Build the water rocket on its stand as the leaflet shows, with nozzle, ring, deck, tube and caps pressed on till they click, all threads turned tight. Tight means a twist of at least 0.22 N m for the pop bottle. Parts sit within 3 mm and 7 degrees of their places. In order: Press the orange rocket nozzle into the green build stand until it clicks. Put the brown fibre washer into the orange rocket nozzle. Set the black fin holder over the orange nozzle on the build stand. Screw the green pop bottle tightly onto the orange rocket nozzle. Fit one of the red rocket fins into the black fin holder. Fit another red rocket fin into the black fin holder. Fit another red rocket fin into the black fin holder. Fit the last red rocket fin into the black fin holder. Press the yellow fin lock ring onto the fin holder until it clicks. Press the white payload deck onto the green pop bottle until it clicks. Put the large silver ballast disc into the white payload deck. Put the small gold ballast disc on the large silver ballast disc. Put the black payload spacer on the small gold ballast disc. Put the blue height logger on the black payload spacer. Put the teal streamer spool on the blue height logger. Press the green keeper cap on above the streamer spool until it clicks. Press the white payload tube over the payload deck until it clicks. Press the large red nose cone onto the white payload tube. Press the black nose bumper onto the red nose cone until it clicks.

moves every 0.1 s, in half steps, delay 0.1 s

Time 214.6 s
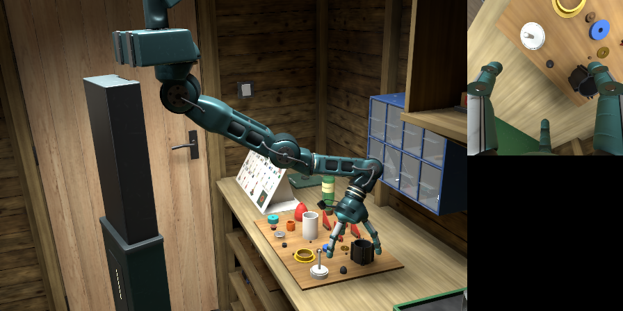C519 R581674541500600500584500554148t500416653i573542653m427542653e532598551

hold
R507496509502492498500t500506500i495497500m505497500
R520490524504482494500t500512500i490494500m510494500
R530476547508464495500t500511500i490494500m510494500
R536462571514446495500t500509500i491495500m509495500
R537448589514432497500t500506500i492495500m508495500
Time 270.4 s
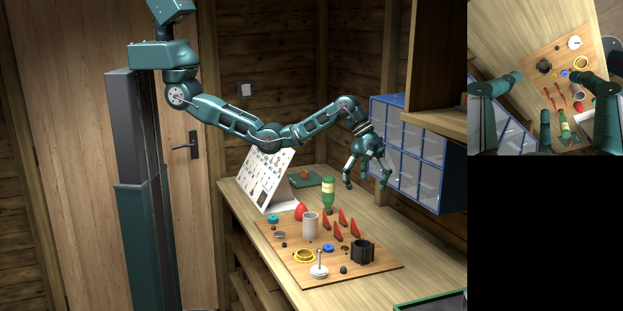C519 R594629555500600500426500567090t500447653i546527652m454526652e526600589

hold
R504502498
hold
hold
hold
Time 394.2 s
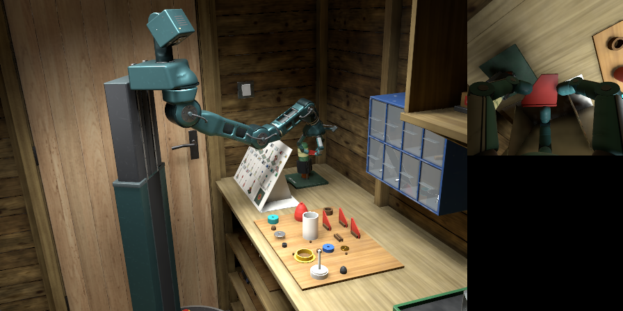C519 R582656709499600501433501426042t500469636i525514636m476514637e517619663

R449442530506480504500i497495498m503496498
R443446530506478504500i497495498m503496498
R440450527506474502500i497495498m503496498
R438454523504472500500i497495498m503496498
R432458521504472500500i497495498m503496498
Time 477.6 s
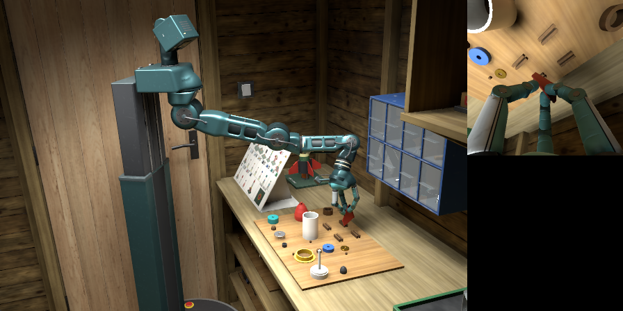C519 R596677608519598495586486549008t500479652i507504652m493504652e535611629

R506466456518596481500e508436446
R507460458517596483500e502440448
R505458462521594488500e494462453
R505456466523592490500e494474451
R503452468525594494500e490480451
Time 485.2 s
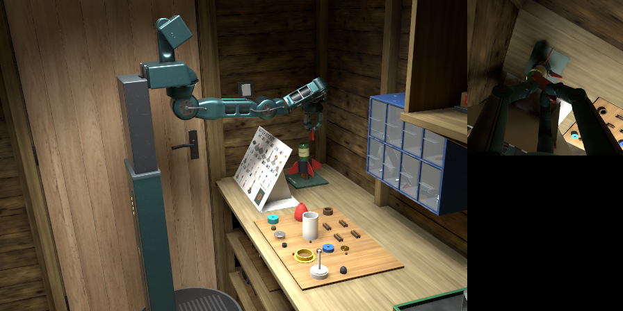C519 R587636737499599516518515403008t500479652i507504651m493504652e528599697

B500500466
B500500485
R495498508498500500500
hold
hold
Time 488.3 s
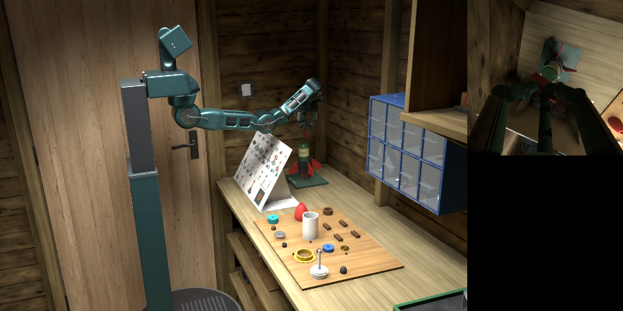C519 R577635747493597524502524403008t500479652i507504651m493504652e526616698

R476558548501476490500
R509574535495472490500
R528586522489470489500
R525572508487472491500
R514550499489480493500
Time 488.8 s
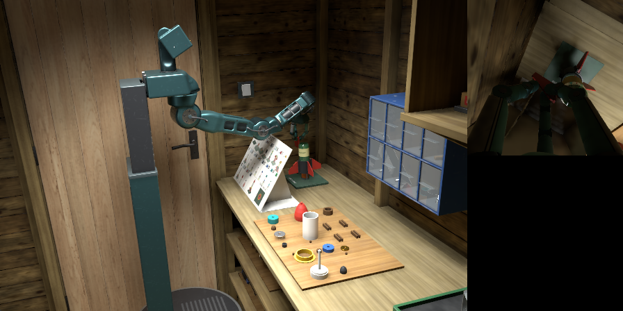C519 R572654759495598520525521405008t500479652i507504651m493504652e522622705

R506524498494490496500
hold
hold
hold
R500502500
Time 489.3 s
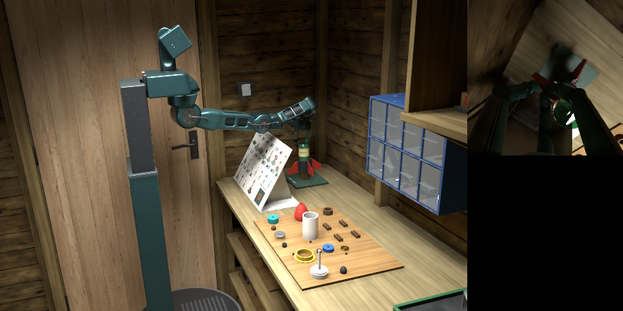C519 R574661758497599515534515407008t500479652i507504651m493504652e523616707

hold
Re498494498
Re498486498
Re498484498
R500500498e498490498
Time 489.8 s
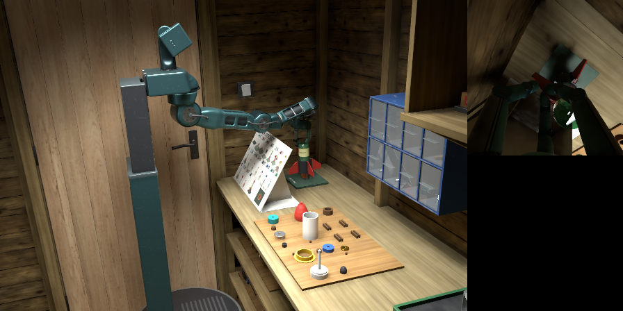C519 R574661759497599515534515407008t500479652i507504651m493504652e523615706

Re498494500
hold
hold
hold
R500500500
R498504502500506500500
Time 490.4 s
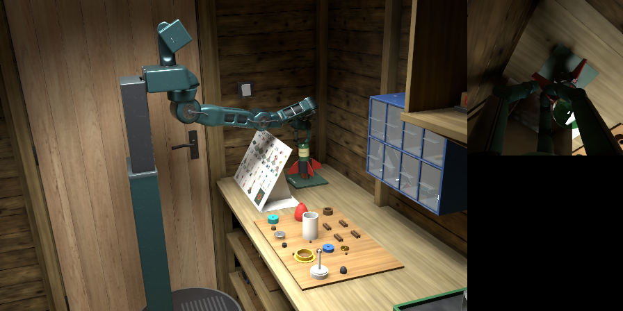C519 R574661758497599515534515407008t500479652i507504651m493504652e522613706

R496510502500510500500
hold
hold
hold
hold
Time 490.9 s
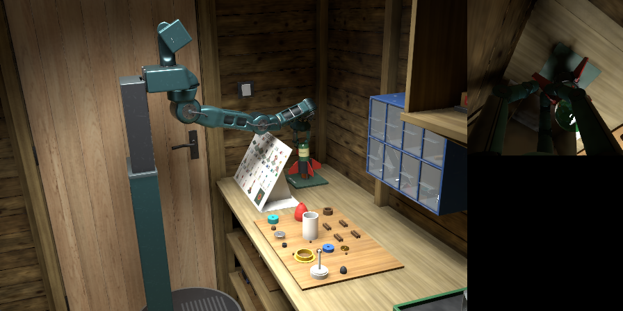C519 R574663759497599515530515406008t500479652i507504651m493504652e521617706

R500502498500502500500
R500506498
R500512500
R500516500
hold
hold
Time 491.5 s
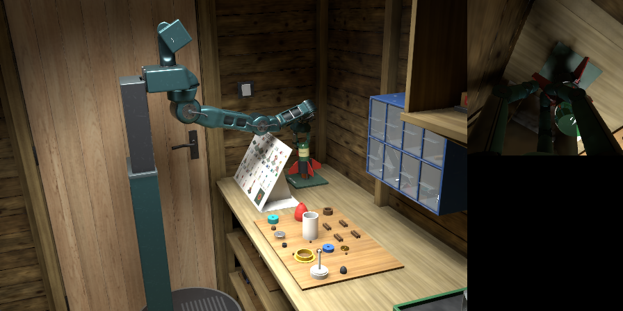C519 R574665758497599515529515406008t500479652i507504651m493504652e521618706

hold
R502518498
R502534498
R502540498
R502540500
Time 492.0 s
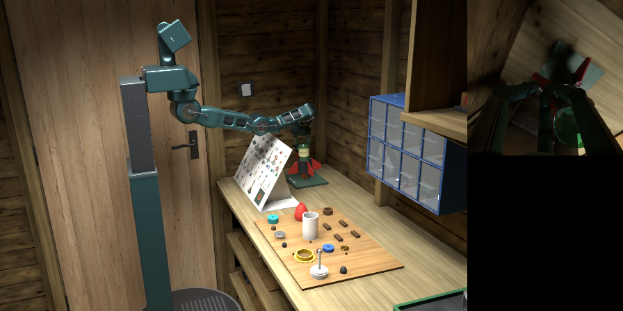C519 R574669758497599515529515406008t500479652i507504651m493504652e521618706

R502530500500500498500
R500518500
hold
R500502500
hold
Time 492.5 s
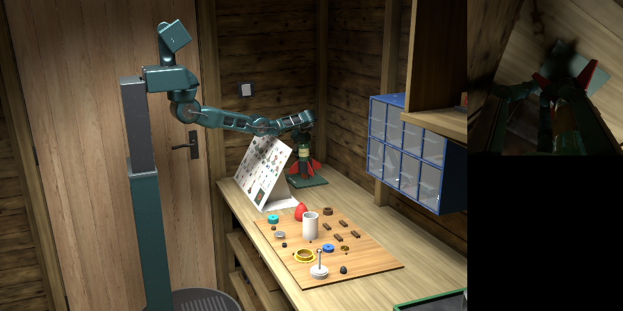C519 R574676758498599515529515406008t500479652i507504651m493504652e521619705

hold
R500500500i491495494m509495494
R500502500i497498498m503498498
Ri501500500m499500500
Rt500498500
Ri501501500m499501500
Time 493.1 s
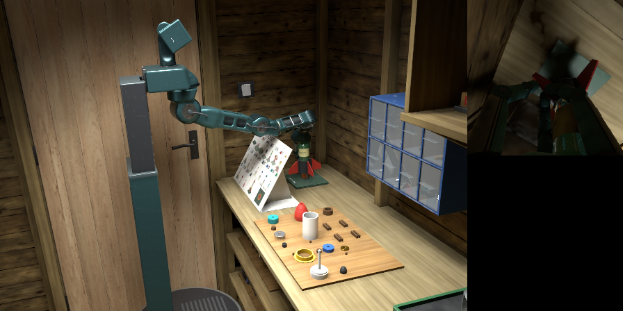C519 R574676758498599515530515406010t500479652i509505652m491505652e521619706

Rt500499500
Rt500502500
Rt500504500
Rt500502500i501501500m499501500
Rt500499500i503502500m497502500
hold
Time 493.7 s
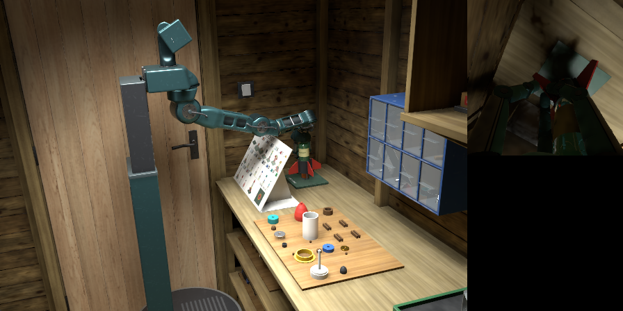C519 R574676758498599515530515406012t500480653i510506652m490506652e521619706

Ri507504500m493504500
Rm494504500
Ri505503501
hold
hold
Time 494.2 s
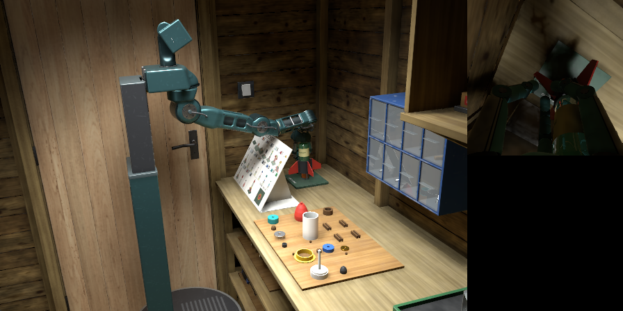C519 R574676758498599515530515406024t500479653i517510652m483510652e521619706

R500478498t500498500i503502500m497502501
R500452500t500492500i508504500m492505501
R502428500t500487500i512507500m488507500
R504408498500502502500t500484500i515508500m485508500
R505394488500506504500t500483500i516509500m484509500
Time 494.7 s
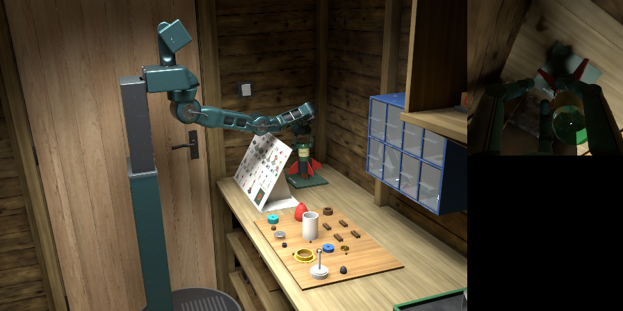C519 R575664758498599515529515406045t500468653i527515653m474515652e521618706

R504392476498510504500t500485500i514508500m486508500
R503420458498516506500
R503456442497522510500
R502496422497530512500
R506524402495536514500
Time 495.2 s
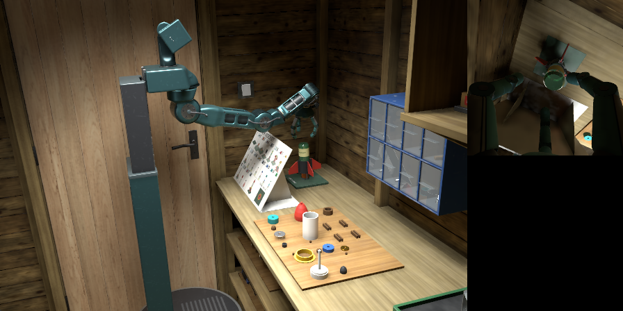C519 R576643747495599514514515402081t500451653i542524653m458524652e524613702

R509534386495540514500
R510532376495542512500
R508530372495540510500
R506526370493538507500
R506522372494536506500
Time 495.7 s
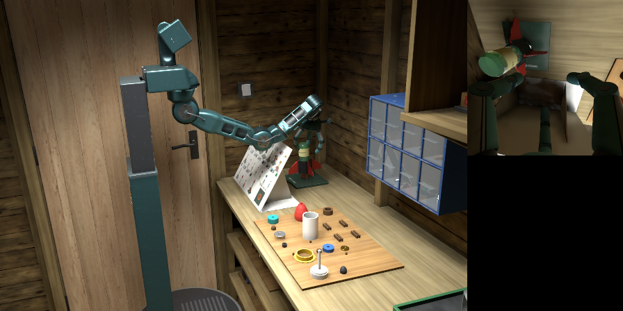C519 R578652714489599513475510404081t500451653i543525653m458524652e523628684

R504520372494536504500
R500518370492534503500
R496516369492532503500
R490514371492532503500
R486514372494530504500
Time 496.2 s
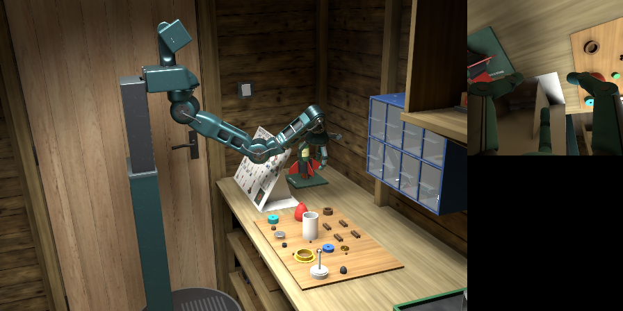C519 R578657678490599511444503417082t500451653i543525653m458524652e519636666

R482514372494530504500
R478516372492532503500
R474516374492532503500
R472516373494532502500
R468520375494534502500
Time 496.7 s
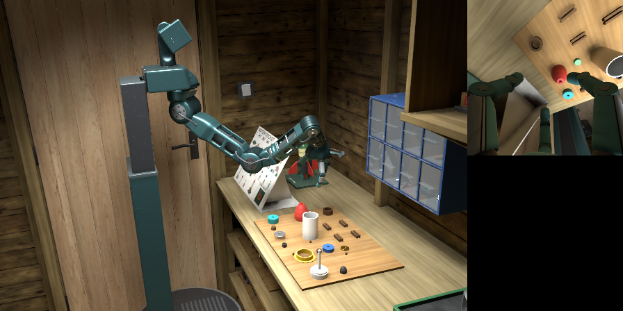C519 R572661643489599508422497438082t500451653i543525653m458524652e513639649

R466524375494534502500
R466526377494534500500
R466528379494534498500
R464534379494534498500
R465540381494534496500
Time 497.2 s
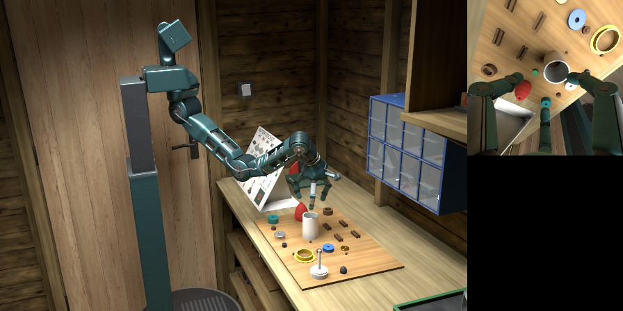C519 R562668608492599507406495467082t500451653i543525653m458524652e504641634

R469546381494534496500
R471550385493532493500
R470554395491530493500
R471554411490526495500
R479546440492518497500
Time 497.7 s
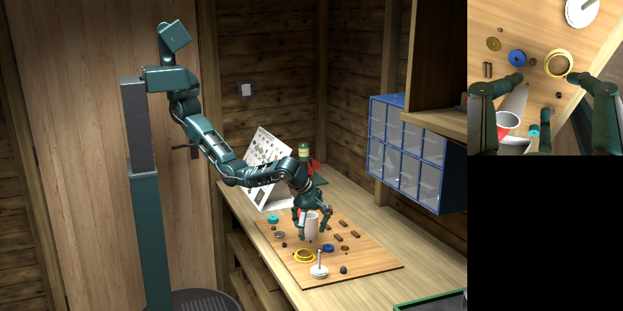C519 R553682577498600503400499497082t500451653i543525653m458525652e494641622

R487536467494510498500
R495520488
R500506498
hold
hold
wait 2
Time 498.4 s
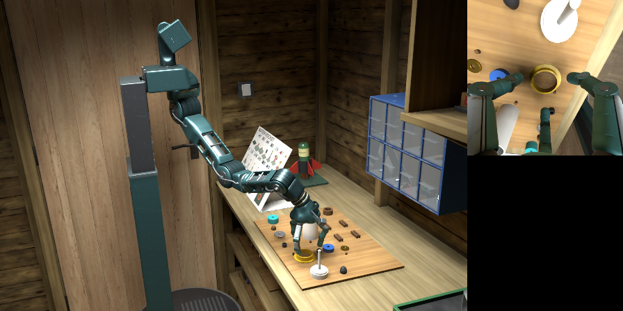C519 R551689570500600500400500504082t500451653i543525653m458525652e491642620

R502500502
hold
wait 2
R498520502t500505500i496497500m504498500
R498540504
R498544502t500505500i496497500m504497500
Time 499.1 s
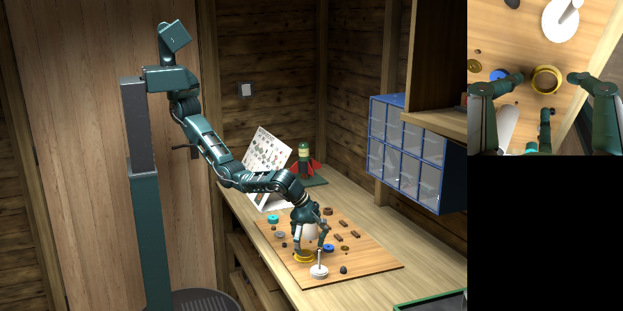C519 R551690570500600500400500504080t500452653i542524653m458524652e491643621

R500532500t500505500i495497500m504497500
R500518500t500505500m504497500
Rt500505500i495497500m504497500
Rt500505500i495497500m504497500
Rt500506500i495497500m504497500
